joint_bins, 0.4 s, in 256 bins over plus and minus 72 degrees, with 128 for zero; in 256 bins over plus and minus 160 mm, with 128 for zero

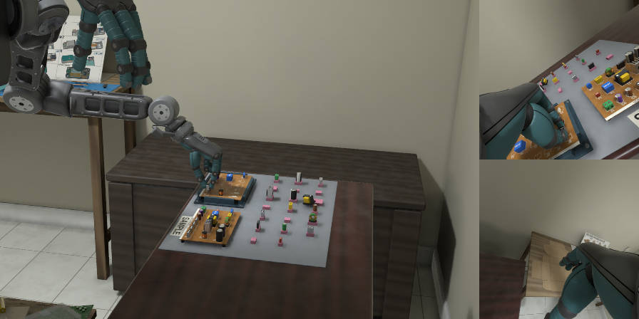R joints 98 24 -70 82 -117 93 -127, 632 -72 507, 0 0 -100, 100 0 0, 96, tips 15 -12 123, 21 106 124, 4 106 125, -13 107 122. L joints -45 12 46 115 44 -45 -8, 229 587 43, 9 3 -100, -88 -47 -9, 0, tips 15 -37 124, 16 -54 126, 7 -45 62, -10 -43 56. Torso joints 443. Base. Camera 1262 -611 682, -58 74 -34, 78 62 2

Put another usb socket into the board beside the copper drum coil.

128 128 128 128 128 128 128 255 128 128 128 128 128 128 128 128 128 128 128 128 128 125 127 129 123 129 132 0 128 128 128 128 128 128 128 128 128 128 128 128 128 128 128 128
